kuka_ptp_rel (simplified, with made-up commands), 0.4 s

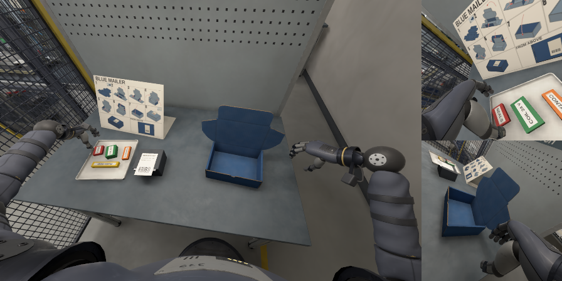R joints -1 36 17 115 69 -81 -35, 456 -317 174, 13 12 -98, 73 66 18, 50, tips 15 14 125, 21 79 125, 4 79 125, -13 79 121, -27 82 109. L joints 25 62 -23 62 63 -46 5, 551 626 92, 0 -1 -100, -95 -32 0, 77, tips 15 -1 124, 24 -93 126, 6 -93 125, -10 -40 66, -22 -39 59. Torso joints 824. Base. Head 4 51. Camera 126 6 680, 63 5 -78, 8 -100 0

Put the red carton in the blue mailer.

R: PTP_REL {A1 0.05, A2 -0.01, A3 -0.08, A4 0.05, A5 -0.08, A6 -0.01, A7 0.09}
R: GRIP(50.4)
L: PTP_REL {A1 1.59, A2 -0.84, A3 -0.03, A4 -2.82, A5 -0.15, A6 -0.21, A7 -0.88}
L: GRIP(77.1)
